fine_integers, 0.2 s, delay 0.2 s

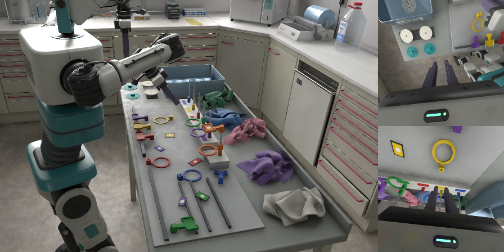R 512 54 101, 57 -17 -81, 29 96 0, 21. L 399 329 255, 0 0 -100, -31 -95 0, 24. Base. Camera -183 -1126 738, 48 73 -49, 85 -53 3
51179,5358,10059,3658,24849,-1133,2073,39937,32945,25503,-31010,4929,-26,2421,0,0,0

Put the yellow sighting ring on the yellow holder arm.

48380,5362,7293,3644,25917,-988,2873,39965,32943,25491,-31001,4927,-29,2422,-20,1,0
